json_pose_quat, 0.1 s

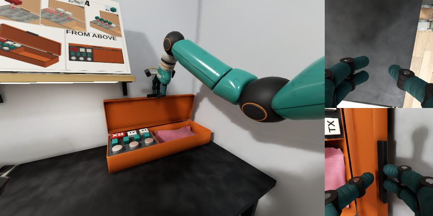R 690 -245 260, 62 1 -78, 78 1 62, 12, tips 0 -16 145, 12 14 147, -12 14 146. L 359 158 100, 13 0 -99, -99 1 -13, 26, tips 0 22 145, 12 -22 146, -12 -21 146. Base. Head -25 15. Camera 193 -39 329, 88 -41 -26, -42 -91 0
{"right": {"position": [0.690, -0.245, 0.260], "rotation": [0.233, 0.664, 0.671, 0.235], "gripper": 0.012, "thumb": [0.000, -0.016, 0.145], "index": [0.012, 0.014, 0.147], "middle": [-0.012, 0.014, 0.146]}, "left": {"position": [0.359, 0.158, 0.100], "rotation": [0.046, -0.703, 0.708, -0.044], "gripper": 0.026, "thumb": [0.000, 0.022, 0.145], "index": [0.012, -0.022, 0.146], "middle": [-0.012, -0.021, 0.146]}, "base": [0.000, 0.000, 0.000], "head": [-0.436, 0.260]}

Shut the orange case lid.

{"right": {"position": [0.682, -0.246, 0.255], "rotation": [0.239, 0.661, 0.668, 0.242], "gripper": 0.010, "thumb": [0.000, -0.015, 0.145], "index": [0.012, 0.011, 0.146], "middle": [-0.012, 0.013, 0.146]}, "left": {"gripper": 0.027, "middle": [-0.012, -0.022, 0.146]}}
